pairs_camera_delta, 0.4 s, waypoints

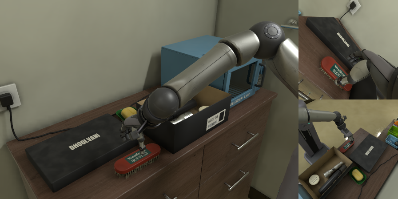R -46 127 700, -2 87 50, -66 -39 64, 66, tips 13 -1 104, 18 78 106, 3 79 105, -10 79 102. Camera 1375, -1 -88 -47

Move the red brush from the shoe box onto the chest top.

position x=+26 y=-53 z=-53 rotation rx=+12.0 ry=-5.0 rz=+9.0 grip=-1 thumb thumb_x=+0 thumb_y=+0 thumb_z=+0 index index_x=+0 index_y=+1 index_z=+0 middle middle_x=+0 middle_y=+0 middle_z=+0 ring ring_x=+0 ring_y=+0 ring_z=+0
